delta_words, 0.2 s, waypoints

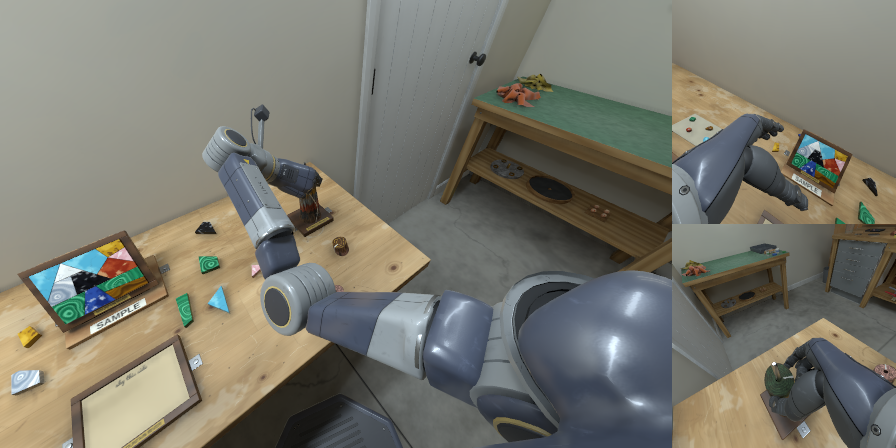R -79 418 532, 6 77 64, 97 11 -22, 27, tips 14 18 124, 15 74 125, 6 45 63, -10 43 56, -22 42 51. L -510 310 75, 12 64 76, 99 0 -15, 96, tips 15 12 123, 21 -106 124, 4 -106 125, -13 -107 122, -28 -104 102. Base. Head -21 48. Camera 1395, 0 74 67, 100 0 0

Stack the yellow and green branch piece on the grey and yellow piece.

R down 1 away 1 tipaway 0 open 7t500495500i500505500m500499500r500500500l501499501 L right 0 tipaway 0 B500500500
